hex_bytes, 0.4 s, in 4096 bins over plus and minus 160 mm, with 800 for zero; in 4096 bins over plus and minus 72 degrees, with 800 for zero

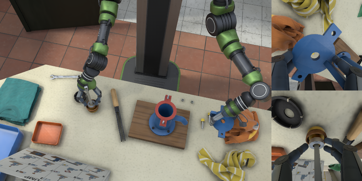R -216 1220 563, 10 89 -45, 98 0 21, 40, tips 0 -31 145, 12 28 146, -12 25 146. L 388 1116 424, -19 98 -9, -92 -20 -32, 66, tips 0 43 143, 12 -41 145, -12 -39 145. Camera 1277, 1 89 46, 100 -1 0

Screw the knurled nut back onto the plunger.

8077F680277E809712A3980081280D8008168008007F880C8008018008008008009788008008008008008008007FC80E
